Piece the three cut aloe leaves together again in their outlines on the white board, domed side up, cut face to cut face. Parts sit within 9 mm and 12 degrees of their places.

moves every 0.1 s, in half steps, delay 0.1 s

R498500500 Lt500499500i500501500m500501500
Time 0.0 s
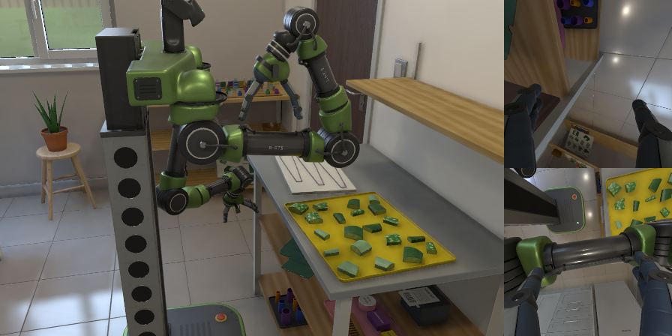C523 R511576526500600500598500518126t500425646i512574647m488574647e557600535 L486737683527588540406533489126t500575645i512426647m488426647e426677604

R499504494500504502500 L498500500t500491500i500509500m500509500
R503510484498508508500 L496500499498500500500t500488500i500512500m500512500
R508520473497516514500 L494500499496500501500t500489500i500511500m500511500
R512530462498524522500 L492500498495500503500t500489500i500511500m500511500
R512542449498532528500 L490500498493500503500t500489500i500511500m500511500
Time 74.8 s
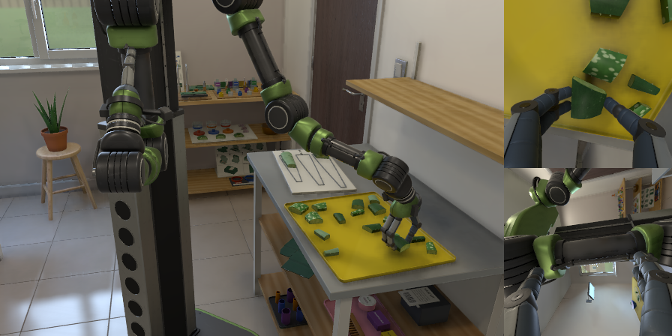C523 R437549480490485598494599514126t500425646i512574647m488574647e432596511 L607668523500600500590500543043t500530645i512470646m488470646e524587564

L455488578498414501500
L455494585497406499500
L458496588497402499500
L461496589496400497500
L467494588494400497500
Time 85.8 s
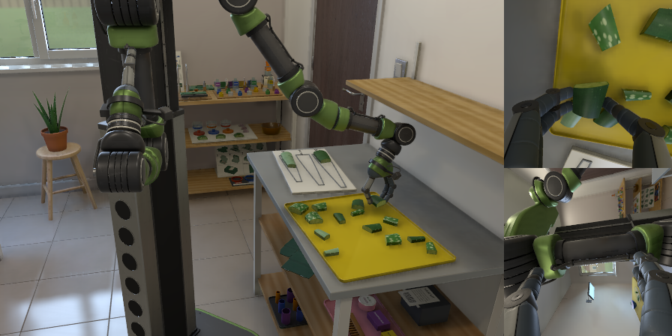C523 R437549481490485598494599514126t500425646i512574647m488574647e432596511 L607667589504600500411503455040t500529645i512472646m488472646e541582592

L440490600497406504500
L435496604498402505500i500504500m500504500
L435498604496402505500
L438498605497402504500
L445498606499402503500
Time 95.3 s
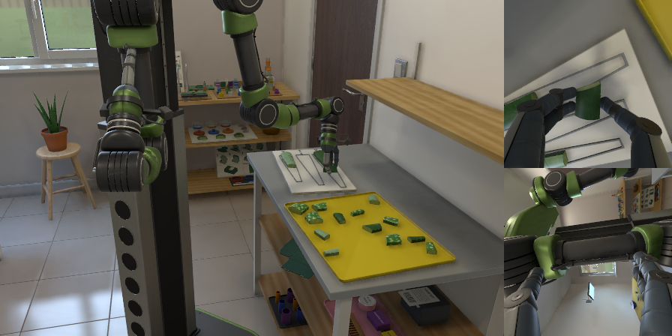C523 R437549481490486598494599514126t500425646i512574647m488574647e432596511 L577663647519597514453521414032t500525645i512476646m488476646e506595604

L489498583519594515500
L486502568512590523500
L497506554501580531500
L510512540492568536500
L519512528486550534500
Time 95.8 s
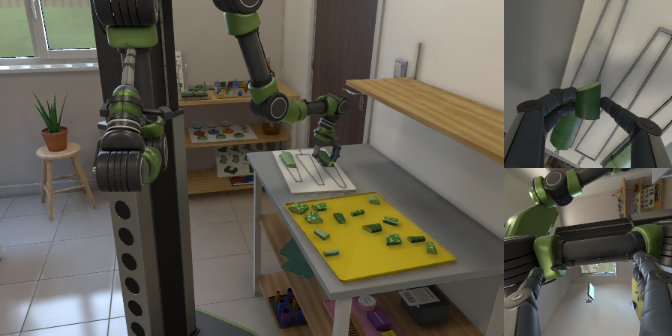C523 R437549481490486598494599514126t500425646i512574647m488574647e432596511 L576663665518598511408521466032t500525645i512476646m488476646e515591612

L521512518486536530500
L520506512491524521500
L517502511496516509500
L511498508499508503500
hold
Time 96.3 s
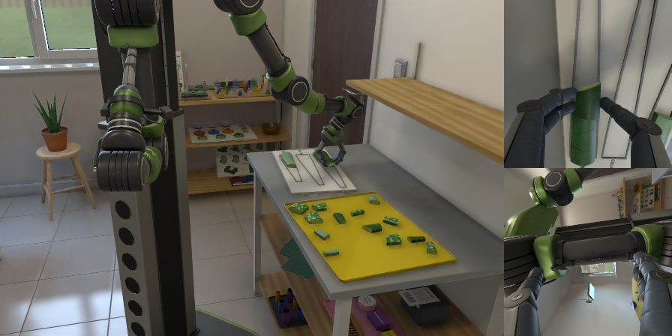C523 R437549481490486598494599514126t500425646i512574647m488574647e432596511 L580666669500600500400500493032t500525645i512476646m488476646e532581623

hold
hold
hold
L497508499
L496518497
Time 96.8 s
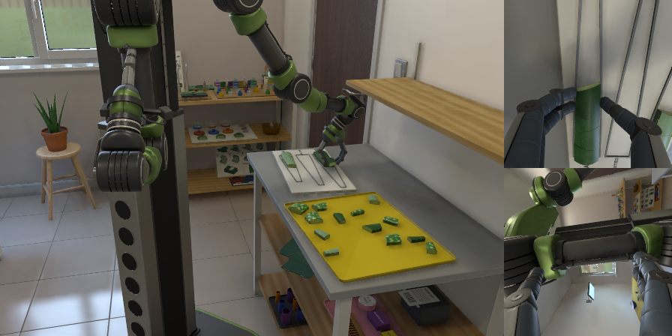C523 R437549481490486598494599514126t500425646i512574647m488574647e432596511 L581666670500600500400500494032t500525645i512476646m488476646e533579623

L496526500
L496526502
L497520504
L497512504t500497500
L496506502t500499500i500501500m500501500
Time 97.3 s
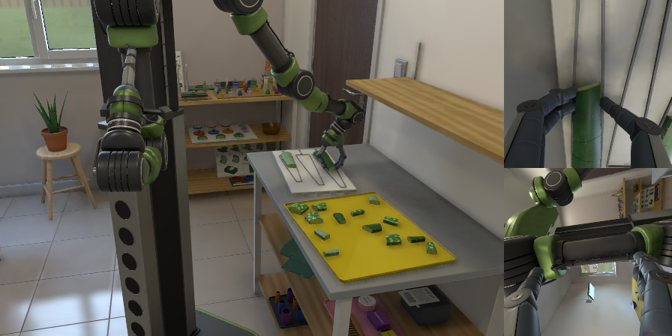C523 R437549481490486598494599514126t500425646i512574647m488574647e432596511 L581672670500600500400500494032t500525645i512476646m488476646e536577625

Lt500501500i500499500m500499500
Lt500502500i500497500m500497500
L497498499t500503500i500496500m500496500
L497482499t500504500i500495500m500495500
L496466497502498499500t500506500i500492501m500493501
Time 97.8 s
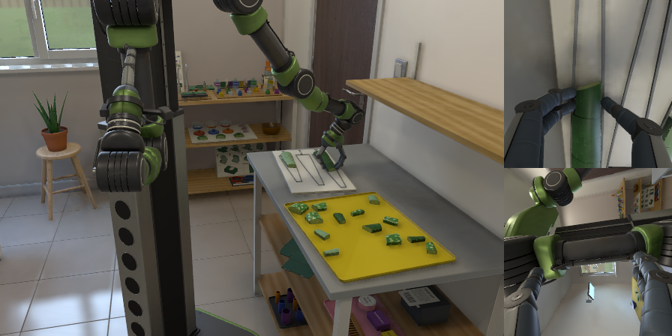C523 R437549481490486598494599514126t500425646i512574647m488574647e432596511 L581672670500600500400500494037t500528645i512474646m488474646e537576626

L482458487505496493500
L464458474509492484500t500499500i500501500m500501500
L448464448515484474500t500496500
L440470425519472463500t500500501i500501500m500501500
L450476402517458459500t500499500i500501500m500501500
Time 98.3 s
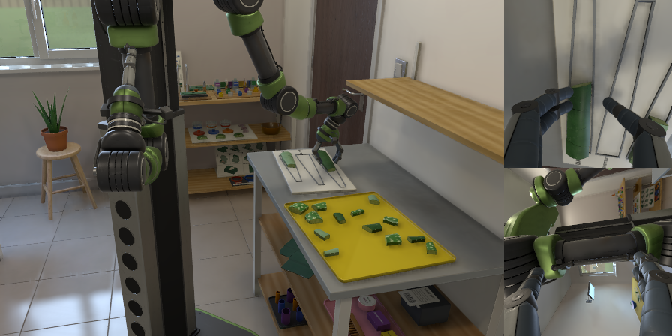C523 R437549481489486598494599514126t500425646i512574647m488574647e432596511 L575664665511599507401511488042t500530645i512471646m488471646e522588615

L486484383506442460500t500495499i500504500m500504500
L518492368494432467500t500498500i500501500m500501500
L530498360482428478500
L524502354474430489500t500502500
L510506352470434500500t500501500
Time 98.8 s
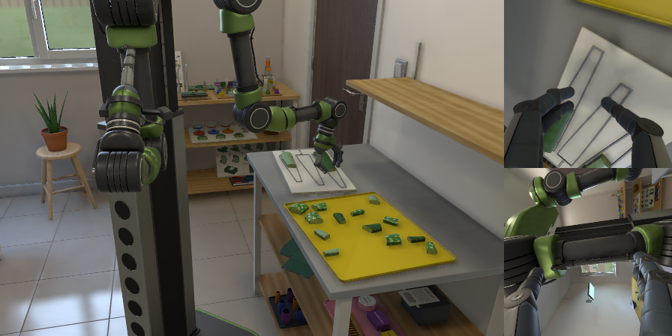C523 R437549481489486598494599514126t500425646i512574647m488574647e432596511 L575661638528594518423533446039t500528645i512472646m488472646e499597597

L498508352468440508500
L494510352468444512500
L496510351470446516500
L499512349475450520500
L505512350478450523500
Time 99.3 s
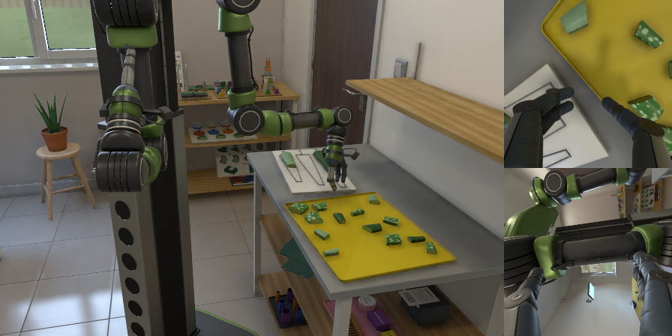C523 R437549481489485598494599514126t500425646i512574647m488574647e432596511 L576663605515599507453514413040t500529645i512472646m488472646e494597592

L517512353484450522500
L535510357489448517500
L553508361492444511500
L565506371494444506500
L569504387496448502500
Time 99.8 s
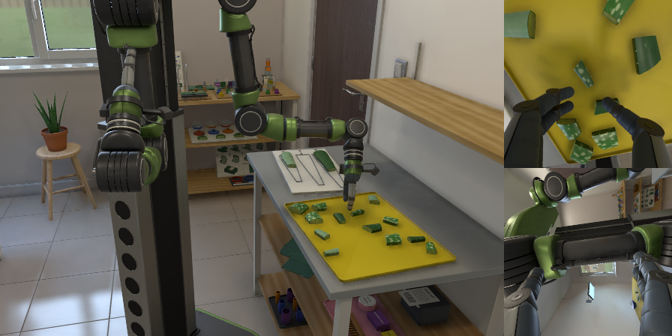C523 R437549481490486598494599514126t500425646i512574647m488574647e432596511 L582666574500600501490502401040t500529645i512472646m488472646e498597591

L564504403497454499500
L554504422497462499500
L542504439498470496500
L530502459499478498500
L518502475499486498500
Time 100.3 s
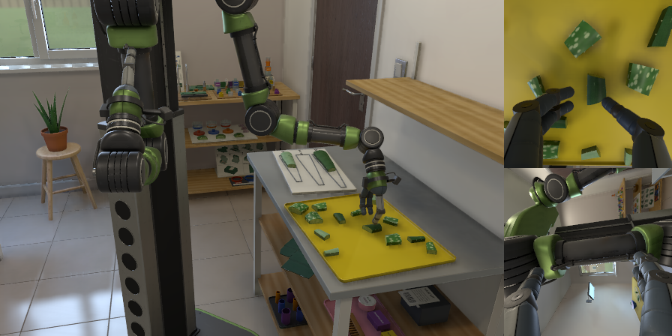C523 R437549480490485598494599514126t500425646i512574647m488574647e432596511 L595667555500600500520501402040t500529645i512472646m488472646e507596587

hold
hold
hold
hold
L496516502
L496532502t500496500i500504500m500504500
